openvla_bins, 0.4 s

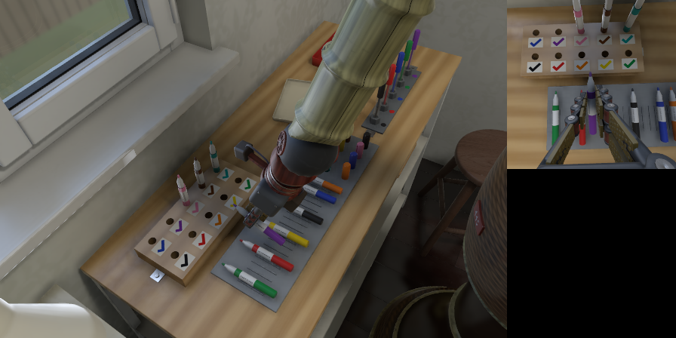R 1 93 802, -27 44 85, 54 -66 52, 14. Camera 755, -6 -65 -76

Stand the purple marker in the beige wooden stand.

93 112 118 160 91 157 1
